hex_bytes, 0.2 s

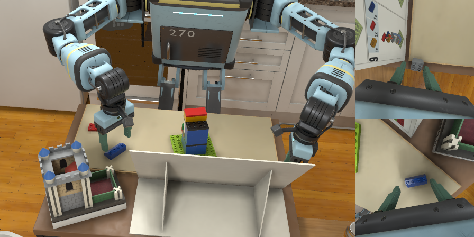R -138 893 925, 1 100 0, -69 1 -73, 78. L 365 906 844, -17 98 -6, 19 9 98, 44. Base. Camera 956, 3 65 76, 100 -5 0

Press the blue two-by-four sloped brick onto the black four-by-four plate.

7DE82684080A7F47EE4B1800800800800800800986800800800
